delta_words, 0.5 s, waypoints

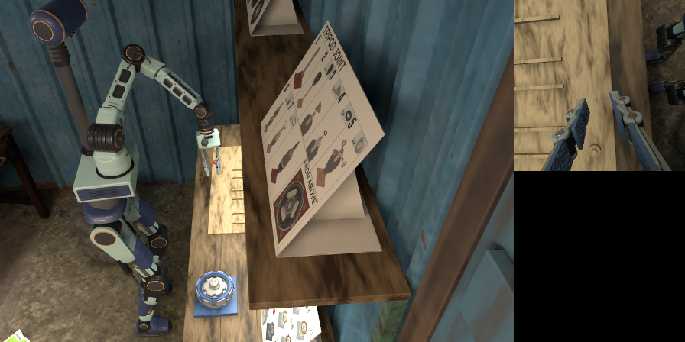R -224 1224 1436, 7 96 -26, -97 1 -23, 34. Base. Camera 2135, -1 65 76, 100 2 0

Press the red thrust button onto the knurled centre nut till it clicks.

R left 8 down 10 away 115 tipnear 4 ccw 33 tipright 3 B500500500
